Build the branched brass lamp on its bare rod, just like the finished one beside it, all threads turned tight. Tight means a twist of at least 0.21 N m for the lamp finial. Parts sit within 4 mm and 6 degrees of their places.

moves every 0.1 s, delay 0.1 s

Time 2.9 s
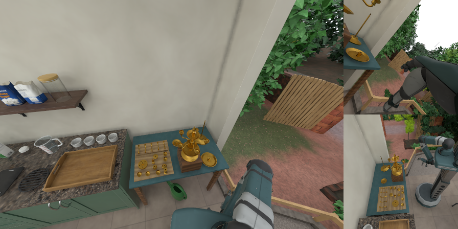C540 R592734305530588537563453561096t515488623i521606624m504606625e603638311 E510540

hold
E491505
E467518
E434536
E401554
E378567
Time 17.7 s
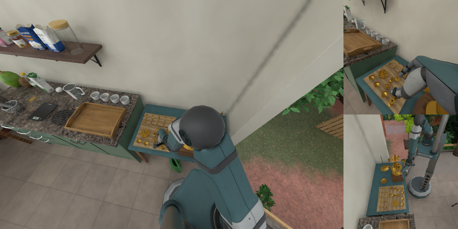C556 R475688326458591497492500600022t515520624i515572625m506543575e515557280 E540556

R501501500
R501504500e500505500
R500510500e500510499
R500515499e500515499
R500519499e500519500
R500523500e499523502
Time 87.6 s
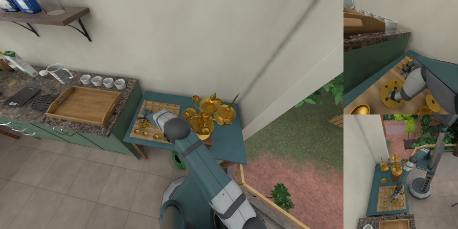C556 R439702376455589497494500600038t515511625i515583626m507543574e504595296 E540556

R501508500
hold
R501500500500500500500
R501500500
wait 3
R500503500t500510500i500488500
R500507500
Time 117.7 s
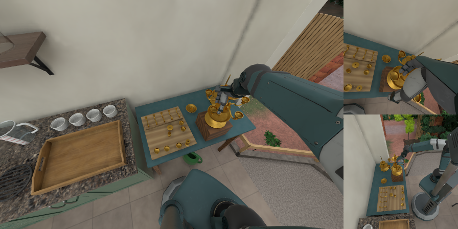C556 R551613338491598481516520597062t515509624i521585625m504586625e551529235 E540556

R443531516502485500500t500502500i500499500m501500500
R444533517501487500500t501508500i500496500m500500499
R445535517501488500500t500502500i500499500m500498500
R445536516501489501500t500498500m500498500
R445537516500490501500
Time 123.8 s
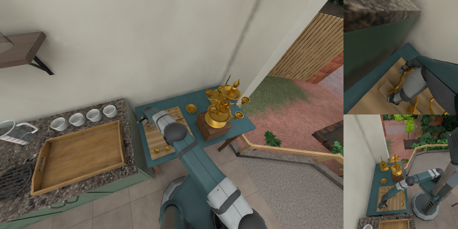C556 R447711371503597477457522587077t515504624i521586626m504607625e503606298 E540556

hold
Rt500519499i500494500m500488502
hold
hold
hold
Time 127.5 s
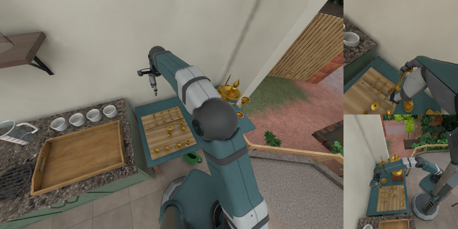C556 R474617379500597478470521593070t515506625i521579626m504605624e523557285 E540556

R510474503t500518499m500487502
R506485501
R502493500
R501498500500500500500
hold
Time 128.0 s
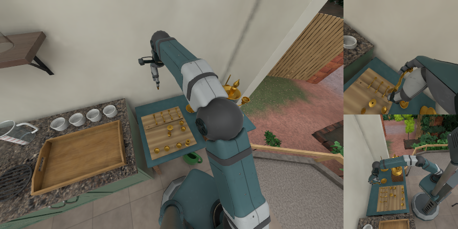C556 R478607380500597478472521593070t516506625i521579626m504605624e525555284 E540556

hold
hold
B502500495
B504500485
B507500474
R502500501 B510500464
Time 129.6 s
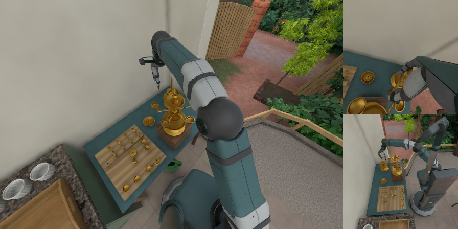C556 R478607380500597478472522593070t516506625i521579626m504605624e529555286 E540556

B520498428
B519498433
B518499438
B516499445
B514499452
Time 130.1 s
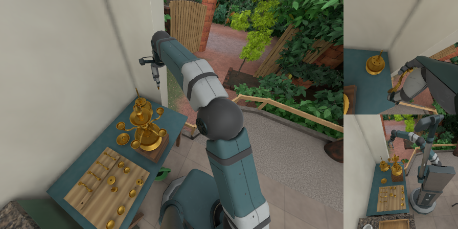C556 R478607380500597478472522593070t516506625i521579626m504605624e527555285 E540556

R500499499 B511499462
R499499499 B508499472
B505499482
R499500499 B502499492
R499500499 B503499502
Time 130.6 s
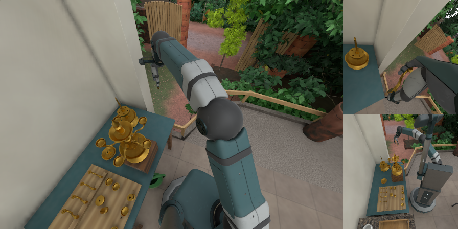C556 R478607380500597478472522593070t516506625i521579626m504605624e525556284 E540556

R499499499 B509499511
B518500523
B526500535
R500500500 B532501544
B538502553
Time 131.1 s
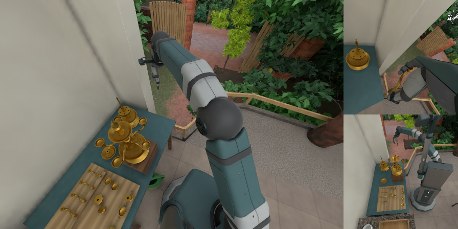C556 R478607380500597478472521593070t516506625i521579626m504605624e525556285 E540556

Rt498518499 B545502561
R500500501 B550503565
B555504572
B558505577
B561505579
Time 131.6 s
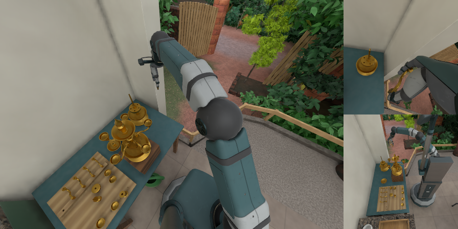C556 R477607380500597478471521593070t515506624i521579626m504605624e525556286 E540556

B564505580
R500500500 B565506582
B565506583
B564506579
B563505575
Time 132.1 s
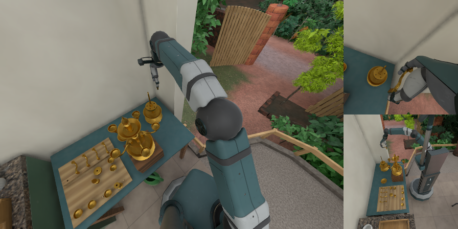C556 R477607379500597478471522593070t515506624i521579626m504605624e525556284 E540556

B561505573
B557505569
B552504564
R500499499 B547504556
B542503550
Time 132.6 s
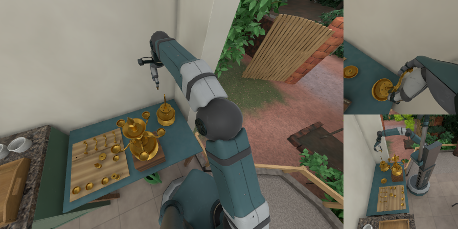C556 R477607379500597478471522593070t515506624i521579626m504605624e525556286 E540556

B536503541
R500500500 B529502533
B522502525
B514502516
R501499499 B507501507
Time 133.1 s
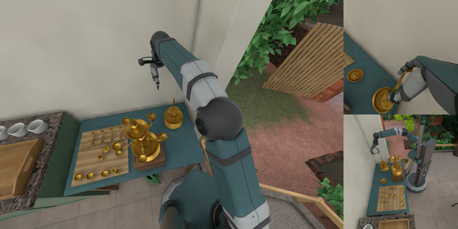C556 R477608380500597477471522593070t515506624i521579626m504605624e525556284 E540556

hold
hold
R500499500
hold
hold
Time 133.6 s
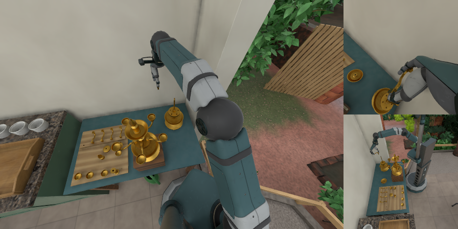C556 R478607380500597478472521593070t515506624i521579626m504605624e525556284 E540556

hold
hold
hold
hold
R502504502 B500500500
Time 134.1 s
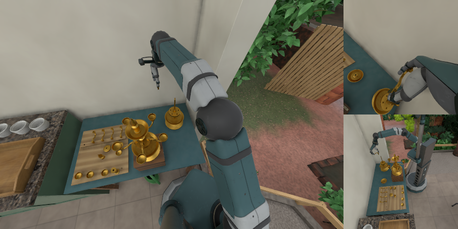C556 R478607380500597478472522593070t515506624i521579626m504605624e525556284 E540556

R505510504500501500500
R509519508500502500500
R514527512500503500500
R518537517500504500500
R521546520500505500500
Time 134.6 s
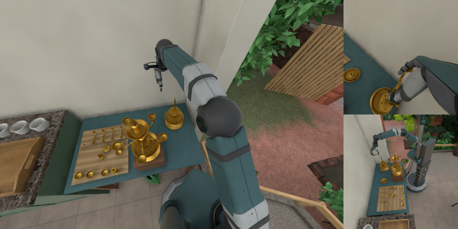C556 R483620385499597477476522594070t515506624i521579626m504605624e527559288 E540556

R524550522501505500500
R524551521501505500500
R524551520500505500500
R523551519500504500500
R524550512501504500500
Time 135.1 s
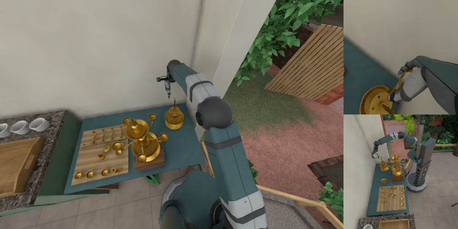C556 R494645395497597477484522596070t515506624i521579626m504605624e529568296 E540556

R524547503501504500500
R520541497
R513534495500502500500
R507524497
R503515498
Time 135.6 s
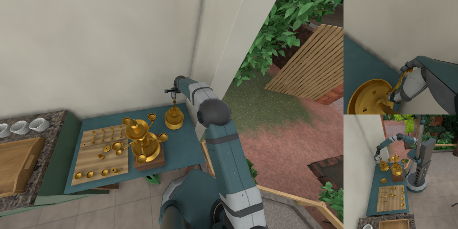C556 R504668396496597478489522597070t515506624i521579626m504605624e532575301 E540556

R501506499t500518499
R500501500
hold
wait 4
R501501500
R501503499
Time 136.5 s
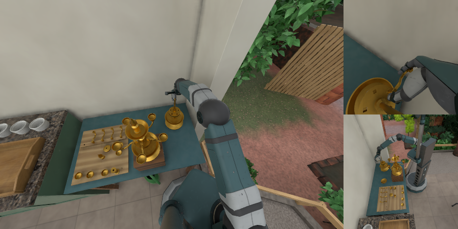C556 R504671396496597478489522597070t515506625i521579626m504605624e532577302 E540556

R501504499
R500504500
R500504500
R500505500
R500505500
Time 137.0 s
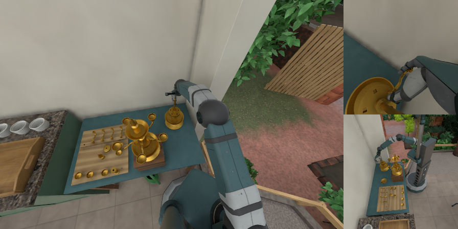C556 R504673396496597478489522597070t516506625i521579626m504605624e532578302 E540556

R500505500
R501504500
R501503500
hold
hold
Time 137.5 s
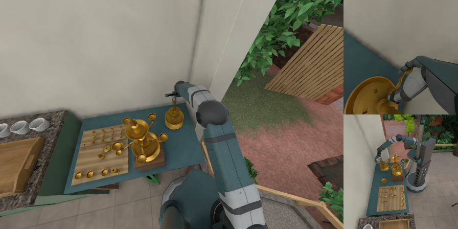C556 R504676396496597478489522597070t516506625i521579626m504605624e532579303 E540556

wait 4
Rt499496500i500509500m500509499
Rt499494500i500508500m500510498
Rt499492500i500510500m500510498
R500500499t499493499i501510499m500510497
Rt499493499i501510499m500507498
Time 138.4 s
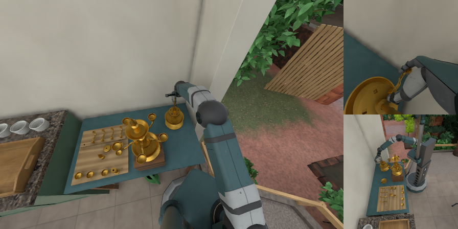C556 R504676396496597478489522597082t515504625i521587626m504614623e532579303 E540556

Rt500496499i501510499m500504500
Rt500498499i500510498m500502501
Rt501499499i500510497
Rt501500499i500510497
Rt501499500i501509497m500499500
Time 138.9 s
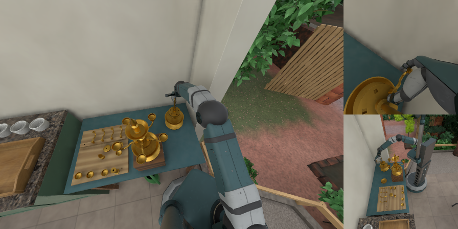C556 R504676396496597478489522597094t515504624i522604624m504622622e532579303 E540556

Rt500498500
Rt500497500i500506498
Rt499497500i500504498
R501497500t498498500i500504498
R502494501t498499500i500503498
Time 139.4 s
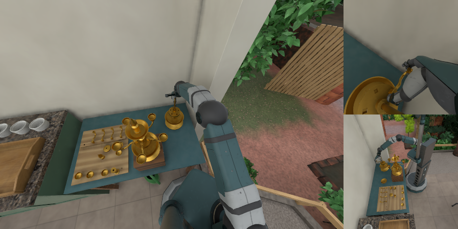C556 R504676396496597478489522597096t516504624i522615620m504621622e532579303 E540556

R505493507500501500500t498500500i500502499
R508495513t500501500m500501500
R510501517500502500500i500499501
R511506517500502500500t501500500i500500501
R507511513i500501500
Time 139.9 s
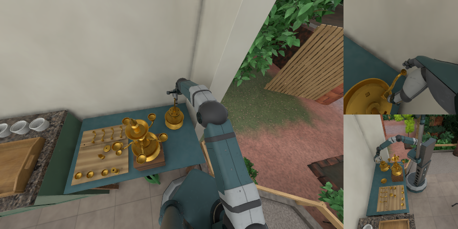C556 R507674401496597478491522597096t514504624i522618618m504621622e534583305 E540556

R500513508
R491510505
R484505502501498500500
R478502499501496500500t501501501
R474500496500496500500t502502501
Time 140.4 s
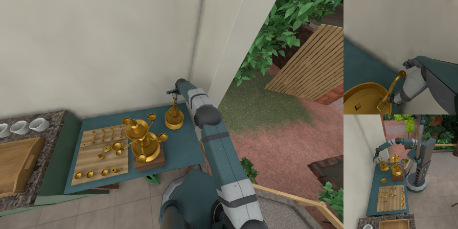C556 R504679405496597478490522597096t514503624i522619618m504622622e531592308 E540556

R473500490500496500500t503504500
R476500487500496500500t504500500
R482499486500497500500t503497499
R488499488500498500500t502497499
R492499491t499498499
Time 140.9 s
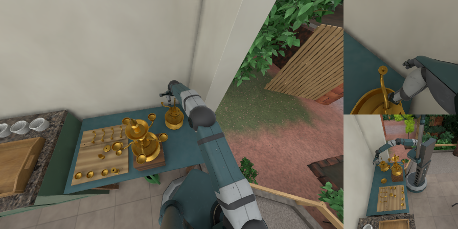C556 R493679400498597477483522596096t517505624i522619618m504622622e527590306 E540556

R495500493500499500500t498501499
Rt498502500
Rt498503500
R500500499t498502500
Rt500498500
